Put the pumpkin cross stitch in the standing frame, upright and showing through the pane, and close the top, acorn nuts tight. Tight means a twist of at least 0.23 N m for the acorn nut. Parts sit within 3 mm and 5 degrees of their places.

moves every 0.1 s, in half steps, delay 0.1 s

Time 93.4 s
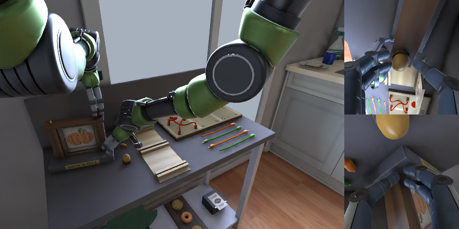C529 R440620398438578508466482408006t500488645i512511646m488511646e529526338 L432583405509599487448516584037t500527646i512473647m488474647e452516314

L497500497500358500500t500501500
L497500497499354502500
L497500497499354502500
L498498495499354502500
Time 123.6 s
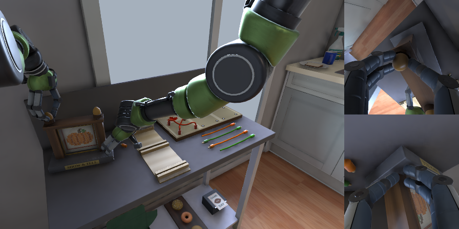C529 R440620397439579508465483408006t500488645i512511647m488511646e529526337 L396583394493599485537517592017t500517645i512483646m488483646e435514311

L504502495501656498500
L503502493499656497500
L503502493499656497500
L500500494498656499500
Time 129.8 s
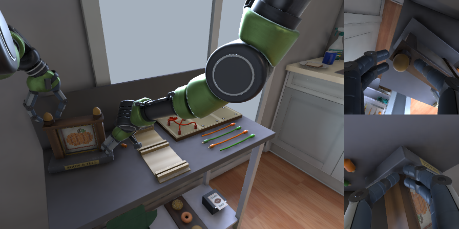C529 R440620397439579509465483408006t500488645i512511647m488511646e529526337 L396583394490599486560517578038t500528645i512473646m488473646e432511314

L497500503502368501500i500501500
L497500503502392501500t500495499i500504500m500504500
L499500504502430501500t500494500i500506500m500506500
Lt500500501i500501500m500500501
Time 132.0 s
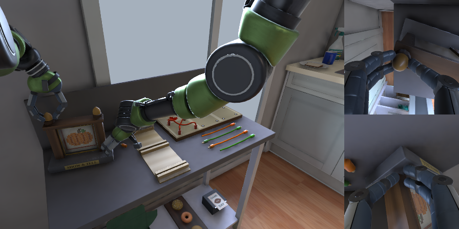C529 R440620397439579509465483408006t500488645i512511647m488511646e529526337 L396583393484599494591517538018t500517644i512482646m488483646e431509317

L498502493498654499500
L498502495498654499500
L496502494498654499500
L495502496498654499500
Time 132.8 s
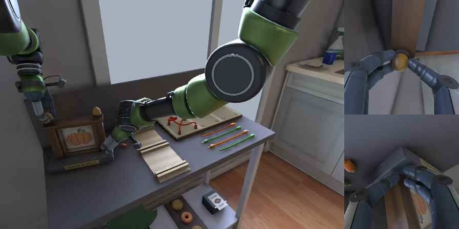C529 R440620397439579509465483408006t500488645i512511647m488511646e529526337 L395583392497599516520516403017t500517644i512482647m488482646e430499327

L495500502499654504500
L495500502500654504500
L496502505500654504500
L498502506501656503500
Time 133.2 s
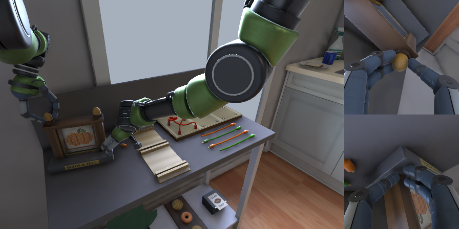C529 R440620397439579509465483408006t500488645i512511647m488511646e529526337 L395583392511599513439517423017t500517644i512482647m488482646e434505323

L498500506501656503500
L500502506501656503500
L502502507503654503500
L502502507504652501500
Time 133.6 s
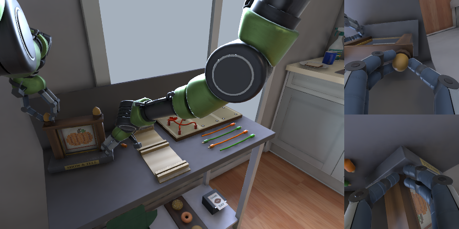C529 R440620397439579509465483408006t500488645i512511647m488511646e529526337 L395583393517598497402517510017t500517645i512483647m488483646e438513314

L502500505504634501500
L502500505504610501500
L500500504504572501500
hold
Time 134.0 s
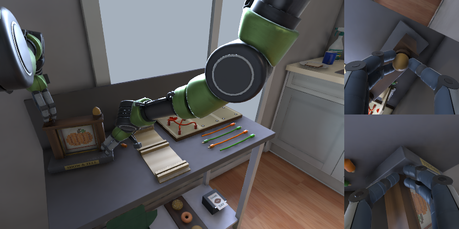C529 R440620397439579509465483408006t500488645i512511647m488511646e529526337 L395583393512599488430517569017t500518645i512483646m488483646e438515311

hold
hold
hold
hold
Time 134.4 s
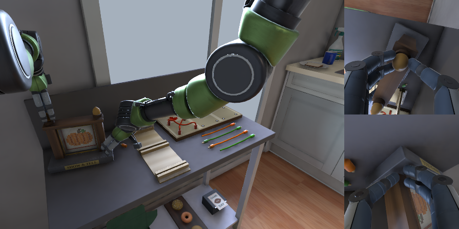C529 R440620397439579509465483408006t500488645i512511647m488511646e529526337 L395583394509599487442516580019t500518645i512482647m488482646e438516310

Lt500495498i500504498m500503499
Lt500501500i500501500m500501500
Lt500502500i500499500m500499500
Lt500503500i500498500m500498500
Lt500504500i500496500m500496500
Lt500504500i500496500m500496500
hold
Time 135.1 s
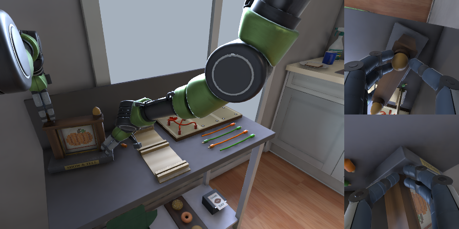C529 R440620397439579509465483408006t500488645i512511647m488511646e529526337 L395583394509599487442516580026t500522645i512478647m488479646e438516310

Lt500502500i500498500
L501500498500486500500t500505501i500495500m500495500
L499502497500458500500t500505501
L497502497500424500500
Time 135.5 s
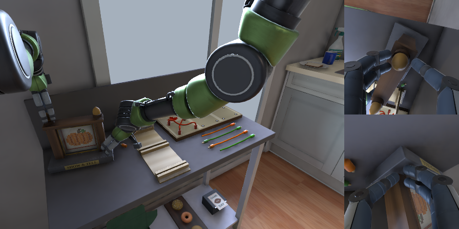C529 R440620397439579509465483408006t500488645i512511647m488511646e529526337 L395583394510599488436516575035t500526645i512474647m488474646e438516310

L497500497500392500500t500502500
L498500495500370500500
L498500495500358500500
L498498495499354502500
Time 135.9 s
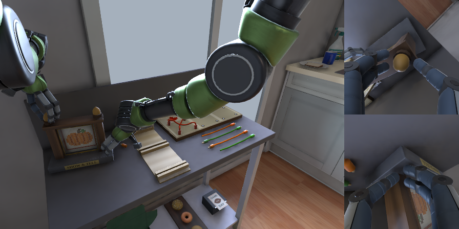C529 R440620397439579509465483408006t500488645i512511647m488511646e529526337 L395583393516599496406517529038t500528645i512472647m488473646e439514312

L498498495499354502500
L500498496499354502500
L500500496499354502500
L501500496499354502500
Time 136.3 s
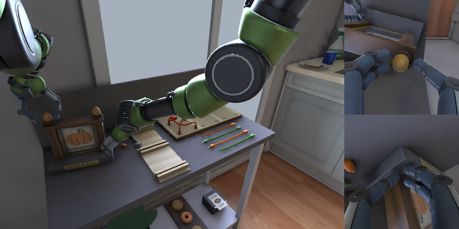C529 R440620397439579509465483408006t500488645i512511647m488511646e529526337 L395583392513599511422517440039t500528645i512472647m488473646e436508320

L503500497498354499500
L503500497498354499500
L505498498498354499500
L505498498498356499500t500498500i500503500m500501500
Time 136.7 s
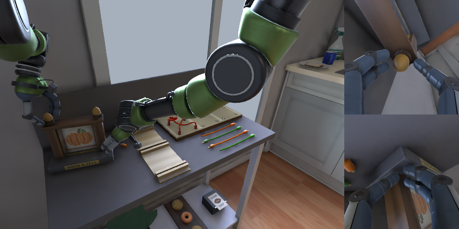C529 R440620397439579509465483408006t500488645i512511647m488511646e529526337 L395583392501599516493516402039t500528645i512472647m488473646e432501326

L505498498498356499500t500494499i500505499m500504500
L504500500498364499500t500498500i500502500m500501500
L504500500499382497500t500492498i500507498m500507499
L502500501501414498500t500498500i500503500m500503500
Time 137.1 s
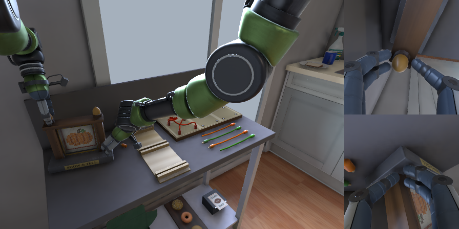C529 R440620397439579509465483408006t500488645i512511647m488511646e529526337 L396583392490599512558516420032t500525645i512476647m488475646e429499327

L500500500501450498500t500491500i500510500m500510500
Lt500491497i500507498m500507498
L500500500500494500500t500499501i500501500m500502500
Lt500493498i500506498m500507498
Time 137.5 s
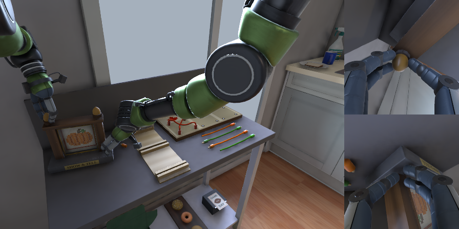C529 R440620397439579509465483408006t500488645i512511647m488511646e529526337 L396583393488599509579515441019t500518644i512482646m488481646e428499325

Lt500481492i500516494m500517494
Ri500506503 Lt500469483i500525489m500526489
Lt500470482i500525488m500526488
Li500525489m500526488
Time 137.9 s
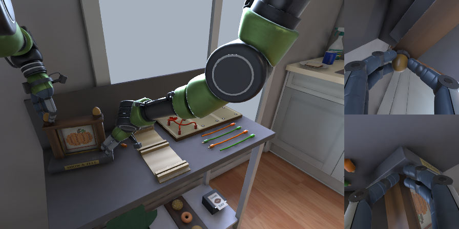C529 R440620397439579509465483408006t500488645i512511646m488511646e529526337 L396583393487599509579516441015t500516644i512484645m488482646e428500325

Lt500471484
L499498497500514500500m500527488
L499498497500538500500
L497498497500568500500
L497498497500596500500
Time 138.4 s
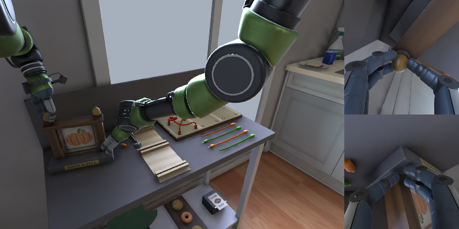C529 R440620397439579509465483408006t500488645i512512646m488511646e529526337 L396583393489599511572516432015t500516643i512484646m488482646e428499326

Ri500505504 L495498496500616500500
L495498496499626502500
L494500498499628502500
L494500500499630502500
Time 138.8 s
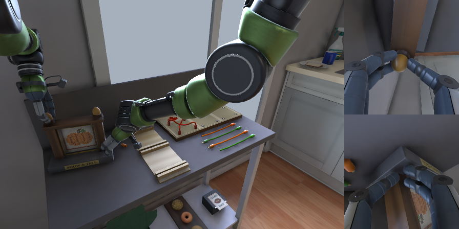C529 R440620397439579509465483408006t500488645i512511647m488511646e529526337 L396583392496599516525516405015t500516643i512484646m488483646e430499327

L494500500498630499500
L494500500500630500500
L496498500499620502500
L497498501499604502500
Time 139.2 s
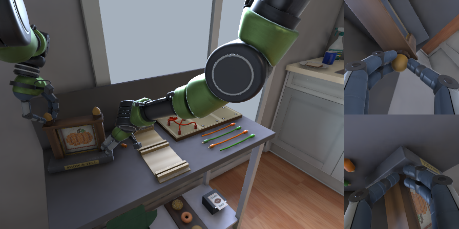C529 R440620397439579509465483408006t500488645i512511647m488511646e529526337 L395583392508599514454516413015t500516643i512484646m488483646e434504324

L497498501499582502500
L498498499499560502500
L500500500500548500500
L500498500500544500500
